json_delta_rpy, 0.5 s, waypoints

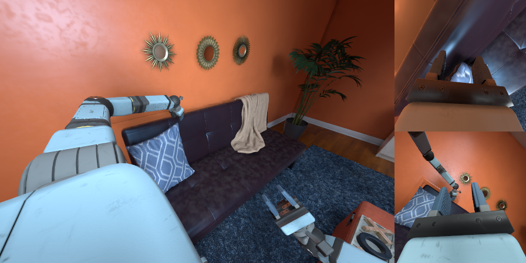R 454 144 864, -30 71 64, 70 -29 65, 45. L 499 896 838, 31 46 -83, 51 -82 -26, 55. Camera 118 74 1247, 48 71 -52, 83 -56 0

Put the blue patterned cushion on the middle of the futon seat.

{"right": {"position": {"x": -0.3, "y": -0.2, "z": -0.4}, "rotation": {"roll": -0.2, "pitch": -0.1, "yaw": -0.1}}, "left": {"position": {"x": -41.0, "y": -24.9, "z": -1.8}, "rotation": {"roll": -12.1, "pitch": 12.4, "yaw": -12.3}}}
